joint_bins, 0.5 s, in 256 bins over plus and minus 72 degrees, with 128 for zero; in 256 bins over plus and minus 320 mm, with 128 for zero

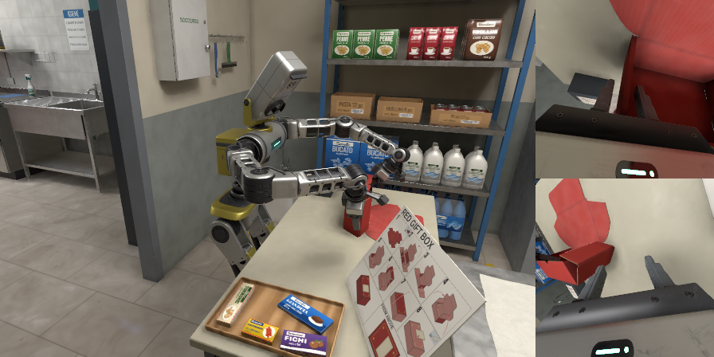R joints 95 58 -95 99 113 -67 37, 471 -192 156, 8 49 -87, 0 -87 -49, 68. L joints 95 24 -118 53 125 -107 24, 463 232 97, -61 0 -80, 0 -100 0, 36. Torso joints 375. Base. Camera 543 -1261 700, -32 87 -36, 94 35 0

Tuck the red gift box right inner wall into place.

128 128 128 128 128 128 128 158 128 128 128 128 128 128 128 15 128 128 128 128
